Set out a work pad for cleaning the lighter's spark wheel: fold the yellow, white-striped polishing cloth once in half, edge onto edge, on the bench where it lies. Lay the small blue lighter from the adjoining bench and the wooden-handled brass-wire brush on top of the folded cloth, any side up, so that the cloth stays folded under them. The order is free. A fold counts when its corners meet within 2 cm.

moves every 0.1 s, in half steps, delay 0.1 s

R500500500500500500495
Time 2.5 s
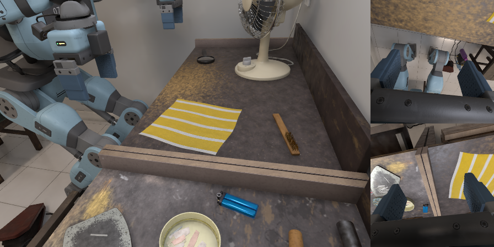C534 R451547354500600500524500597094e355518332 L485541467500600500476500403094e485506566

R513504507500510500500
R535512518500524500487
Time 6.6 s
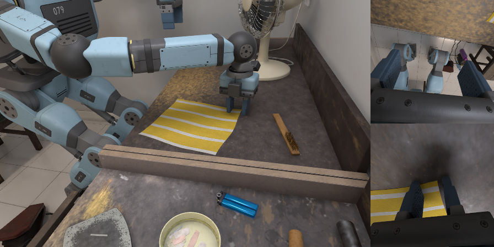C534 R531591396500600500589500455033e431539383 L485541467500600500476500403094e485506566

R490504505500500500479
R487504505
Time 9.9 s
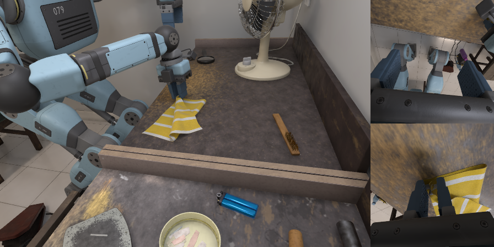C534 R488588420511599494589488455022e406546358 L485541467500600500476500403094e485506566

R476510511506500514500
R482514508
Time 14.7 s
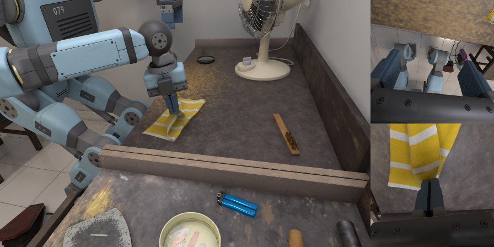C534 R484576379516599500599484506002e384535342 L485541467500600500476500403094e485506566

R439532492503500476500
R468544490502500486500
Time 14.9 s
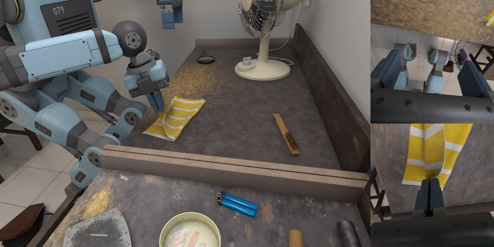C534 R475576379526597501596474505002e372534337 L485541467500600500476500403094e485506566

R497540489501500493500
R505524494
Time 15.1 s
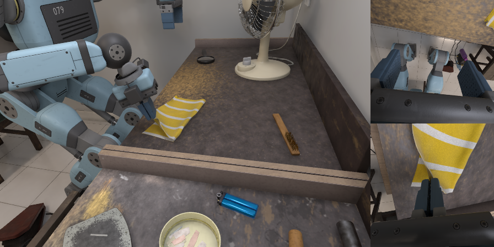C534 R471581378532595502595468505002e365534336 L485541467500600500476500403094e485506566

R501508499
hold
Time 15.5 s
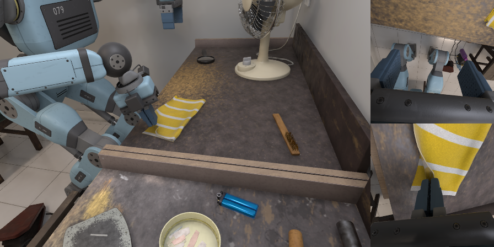C534 R472584377533594502594467505002e365535336 L485541467500600500476500403094e485506566

R479518494499500516500
R474518492498500517500
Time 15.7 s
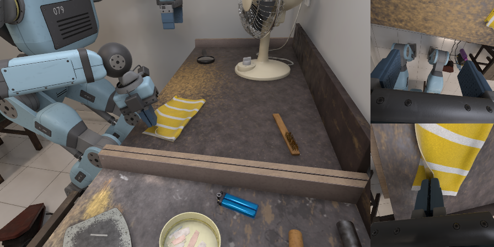C534 R471585377531595502595469505002e365535336 L485541467500600500476500403094e485506566

R479514494498500517520
R486506498498500520500
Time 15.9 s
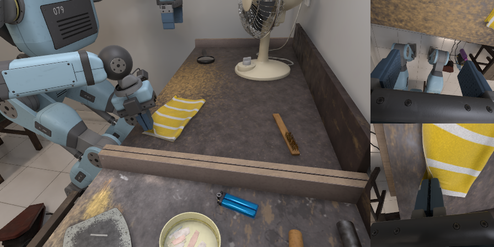C534 R468587376525597501597475505002e365535336 L485541467500600500476500403094e485506566

R490500499499500524500
R483498498498500528500
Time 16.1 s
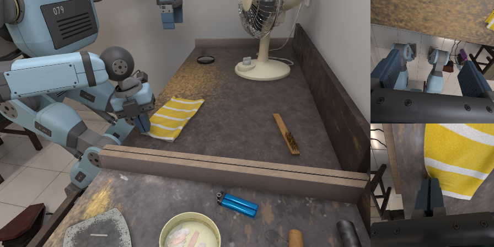C534 R466588376518598501598482506005e366535336 L485541467500600500476500403094e485506566

R474502498498500526500
R474508498498500514500
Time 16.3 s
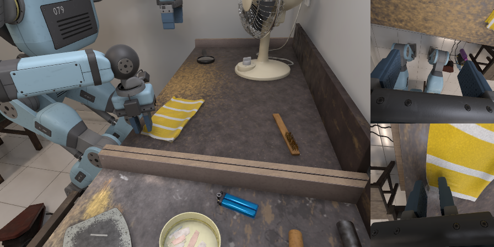C534 R464588376507600501600493506022e369535337 L485541467500600500476500403094e485506566

R480514498
R487512499
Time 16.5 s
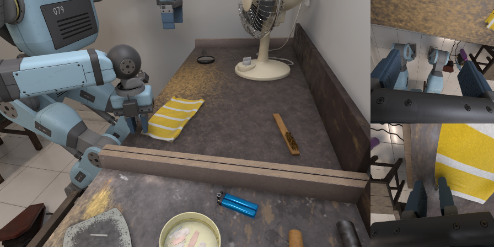C534 R462588376501600500600499506022e369535337 L485541467500600500476500403094e485506566

R493508499
hold
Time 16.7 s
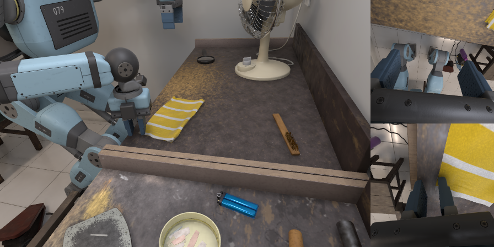C534 R460590376500600500600500506022e368535337 L485541467500600500476500403094e485506566

hold
hold
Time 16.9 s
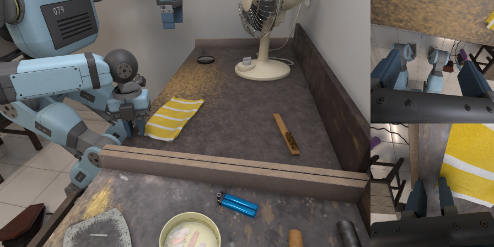C534 R460590375501600500600499506022e367535337 L485541467500600500476500403094e485506566

R500474500
R501444499
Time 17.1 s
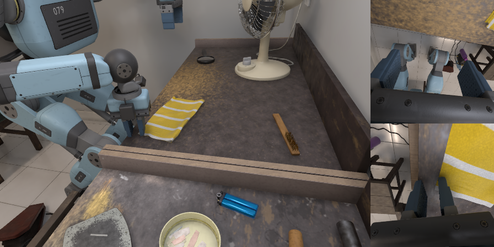C534 R459590375500600500600500506022e367535337 L485541467500600500476500403094e485506566

R507420493500504500500
R516416482500512500504
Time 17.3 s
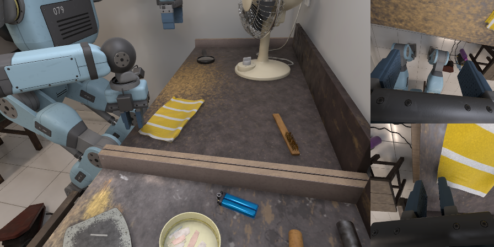C534 R460582375501600500600499505022e367534336 L485541467500600500476500403094e485506566

R534442466503534497500
R550478449507558493507
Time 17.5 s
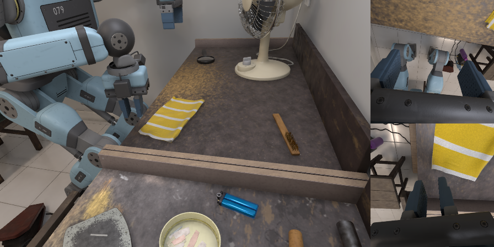C534 R462573373501600500600499498026e368531336 L485541467500600500476500403094e485506566

R560498438508568491500
R564504434505570491503
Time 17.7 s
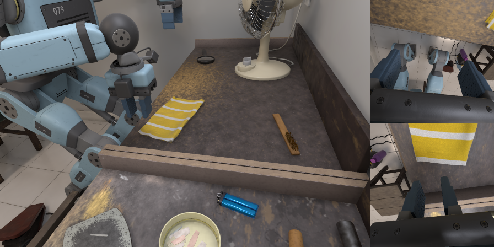C534 R468572366505600502596496473029e370531336 L485541467500600500476500403094e485506566

R567504434504570490500
R565506432504570490503
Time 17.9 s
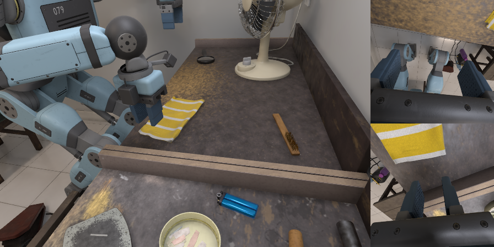C534 R475572359508600503585494448032e373532337 L485541467500600500476500403094e485506566

R567506431505570488500
R567504431507570490503
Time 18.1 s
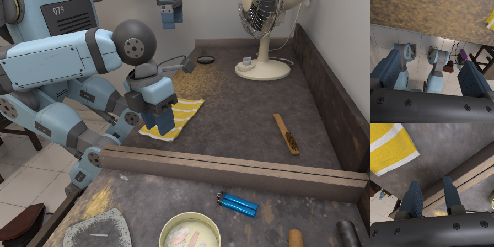C534 R482573351513599502568493427035e376533339 L485541467500600500476500403094e485506566

R567504431505570491500
R565506430504568490503
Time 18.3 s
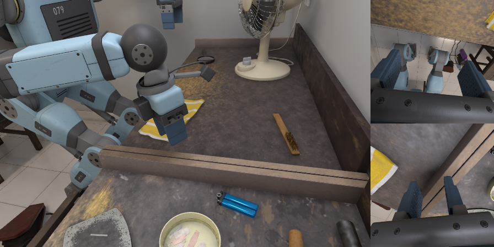C534 R490573343516599501546493412038e381534340 L485541467500600500476500403094e485506566

R565506430504568490500
R565506430504570490503
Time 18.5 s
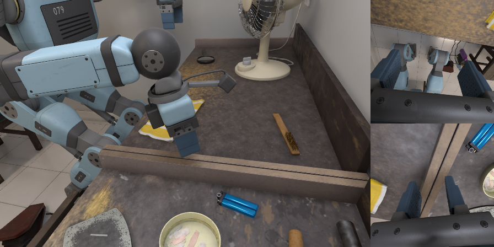C534 R496573335519598498521494403041e386535343 L485541467500600500476500403094e485506566

R567504431504570490500
R563504433504568490500
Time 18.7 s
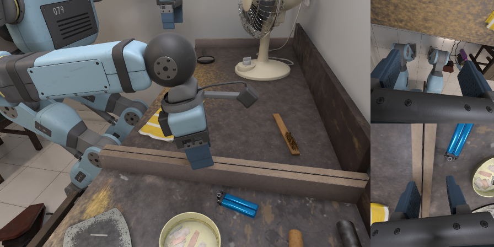C534 R504574327522597494494496400044e393535346 L485541467500600500476500403094e485506566

R553504443503558491500
R542504455501544493500
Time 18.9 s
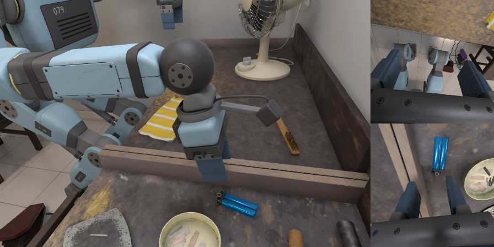C534 R510574320523597491470498405044e401534350 L485541467500600500476500403094e485506566

R527502471501530496500
R516500482500516497503
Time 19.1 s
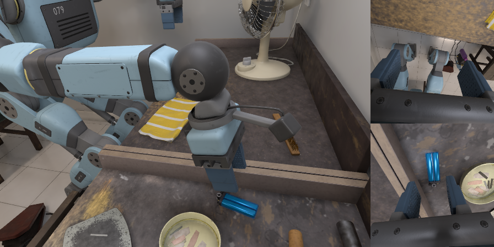C534 R514575315524597489456500410044e408532355 L485541467500600500476500403094e485506566

R507502493499508499500
hold
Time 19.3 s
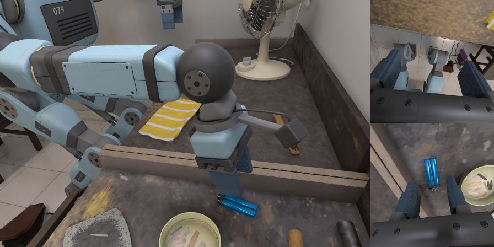C534 R515575314523596488452501412044e411531357 L485541467500600500476500403094e485506566

hold
hold
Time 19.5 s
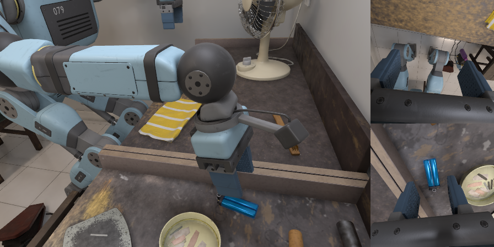C534 R515575314524596487451500413047e411531357 L485541467500600500476500403094e485506566

hold
R501500499
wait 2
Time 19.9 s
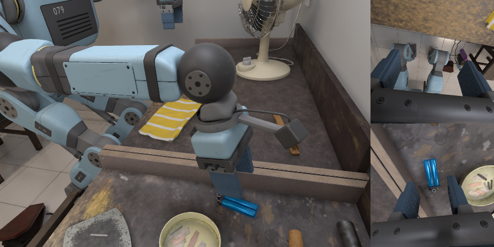C534 R515575314524596487451500413047e412531357 L485541467500600500476500403094e485506566

hold
R500522503499500499496
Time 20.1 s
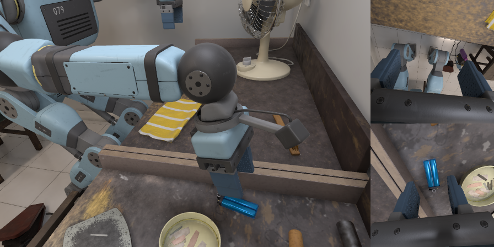C534 R515575314524596487451500413047e412531358 L485541467500600500476500403094e485506566

R502544504499498499500
R504552501
